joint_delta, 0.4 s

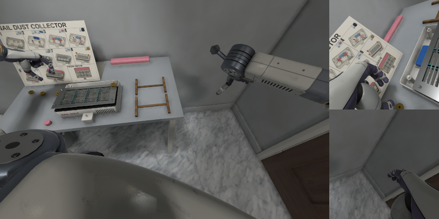R joints 92 22 -95 94 52 -94 108, 621 -83 111, 8 2 -100, 82 -57 6, 96, tips 15 -29 113, 21 122 114, 4 122 115, -12 123 111, -29 119 90. L joints 62 112 -74 78 128 -54 -47, 338 714 141, 0 0 -100, -100 7 0, 38, tips 15 -20 125, 23 -73 126, 6 -73 125, -10 -40 66, -21 -39 60. Torso joints 599. Base. Head 23 54. Camera 117 28 520, 54 23 -81, 39 -92 0

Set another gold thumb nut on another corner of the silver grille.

Rt500500500i500500500m500500499r500501500l500500500 L522473406438543551446501t500501500i500501500m500500501r500500500l500500500 B500500500
